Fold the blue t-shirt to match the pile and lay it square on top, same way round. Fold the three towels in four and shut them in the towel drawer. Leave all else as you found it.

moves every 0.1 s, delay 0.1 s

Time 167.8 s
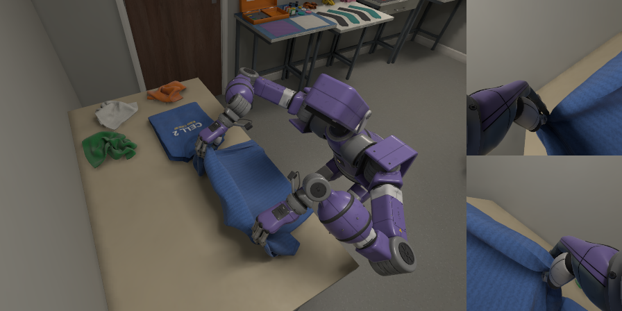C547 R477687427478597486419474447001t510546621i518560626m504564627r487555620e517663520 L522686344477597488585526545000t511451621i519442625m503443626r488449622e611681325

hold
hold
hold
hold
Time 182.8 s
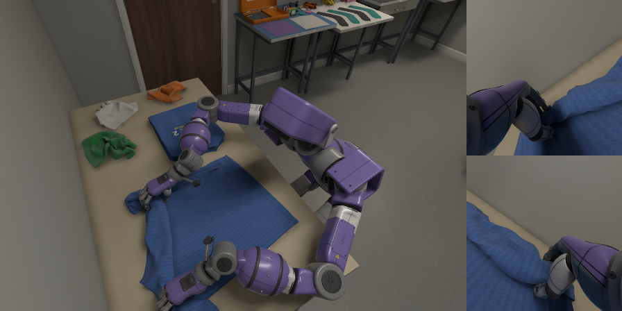C547 R429715389470594484417466456042t515518625i521576626m504576626r487576622e475676483 L457717308470594484583534544034t514477625i521429626m504429625r487428622e565697315

R500499500 L500499500
R501494501t500496500i500504500m500504500r500504500 L500495500t500504500i500497500m500496500r500496500
R501486502t500496500i500504500m500504500r500504500 L501488501
R501479504t500496500i500504500m500504500r500504500 L501481502t500504500i500497500m500497500r500497500
R502476505t501495500i500505500m500505500r500505500 L502478502i500497500m500498500r500498500
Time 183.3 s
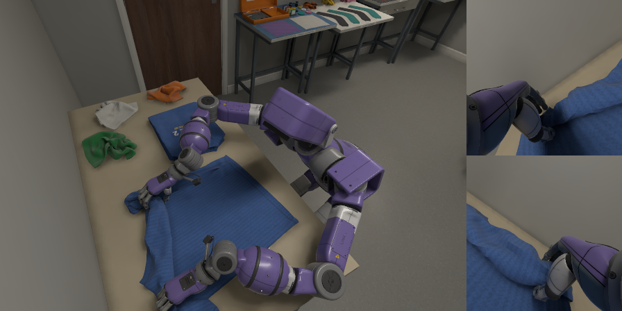C547 R429713389470594484417466456052t514513625i521580626m504580626r487581622e476675483 L457715308470594484583534544040t515481625i521426626m504425625r487424622e565696314

R503474507501500498500t501498500i500502500m500502500r500503500 L504476503501500498500t500503500i500497500m500497500r500497500
R505474509503499494500i500501500r500501500e503480506 L508475504503499494500
R508474513504499492500t500501500i500499500m500498500r500499500e503480505 L512474507505500492500t500502500i500498500m500498500r500498500
R511476517505500491500e504483508 L516475509505500491500
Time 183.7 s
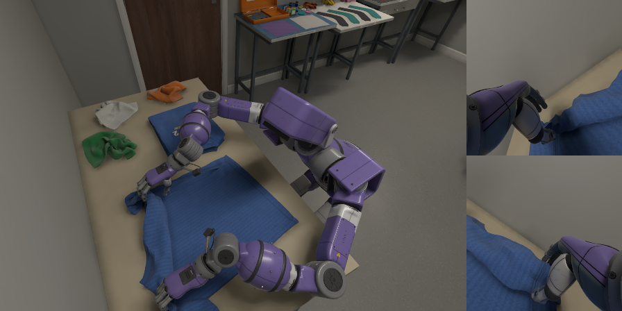C547 R431703392473595485416469455059t515510625i521584626m504584626r487585622e476669485 L459705309473595485584531545047t515484625i521422626m504422625r487421622e563691314

R513480520505500491500i500500499m500499500r500496500 L519479510505500491500t500502500i500498500m500499500r500499500
R513481520504500492500t500509499i500496500m500497499r500494500 L521479511504500492500
R513485520504500493500t500501500i500498500m500498500r500498500 L522484511504500492500m500499500r500499500
R511488517504500494500t500506499i500495500m500497499r500497500 L518485509503500494500
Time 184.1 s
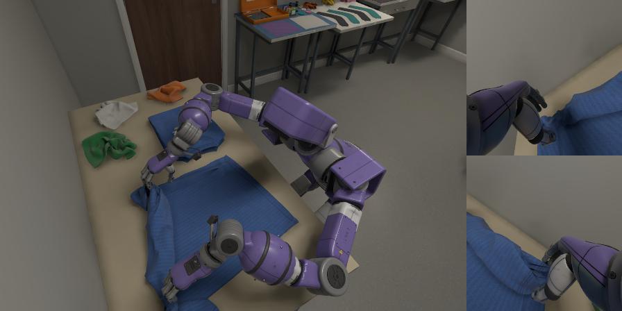C547 R436694400485598491413482453055t515513625i521583625m504582626r487580622e478664490 L467696313485598492587517547050t515486625i521420626m504420625r487420622e563685313

R508490513503500495500t500498500i500499500m500499500r500502500 L514489507502500495500
R506493510502500497500 L511492505502500496500
R504496506501500498500 L507495503
R502499503
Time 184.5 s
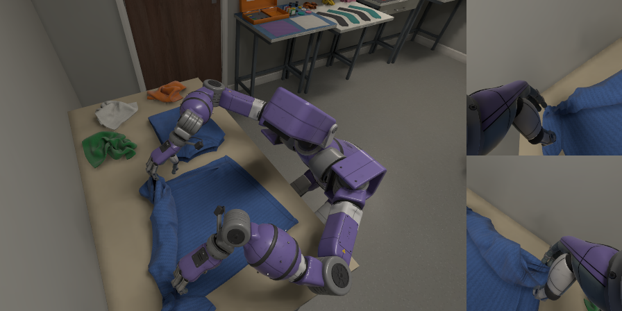C547 R440690406491600495413490453051t515514624i521580625m504581625r487580622e480661493 L474691317492600495588510547051t515486625i521420626m504420625r487420622e563682313

Rm500499500
L500500500
hold
Rr501501500
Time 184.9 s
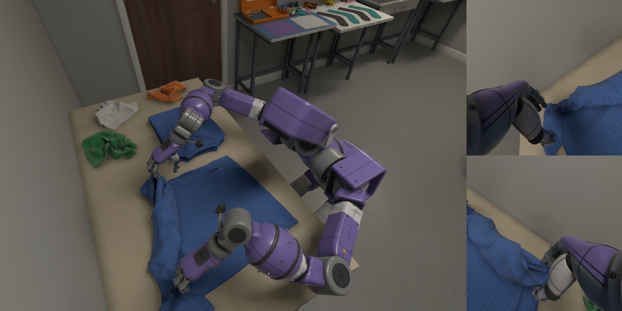C547 R441690407492600495412491453052t515514624i521580625m504581625r487580622e480661493 L475691317492600496588509547051t515486625i521420626m504420625r487420622e564681312

Rm500499500
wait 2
B498500500
Rr500501500 B489499500
Rm500499499 B477498500
B464497500
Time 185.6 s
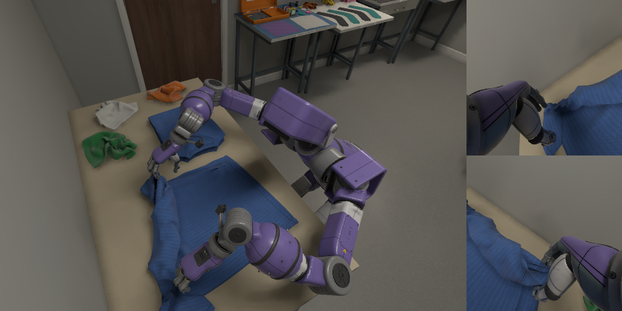C547 R441690407493600496412491453052t515513624i521580625m504581626r488581622e481661494 L475691317493600496588508547051t515486625i521420626m504420625r487420622e565681313

Rr499501500 B452497499
Rm500499500 B443496499
R502498501 B438496499
Rr500499500 B433495500
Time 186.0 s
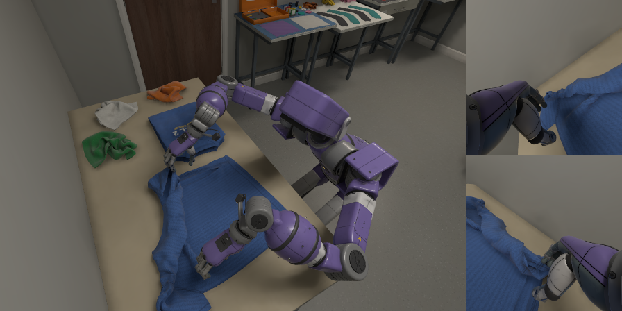C547 R457690417492600496412491453051t515513624i521580625m504580625r487582622e496661504 L491691327492600496588509547051t515486625i521420626m504420625r487420622e579681323

Rm500501500 B431495499
B431495499
B435496499
B441496500
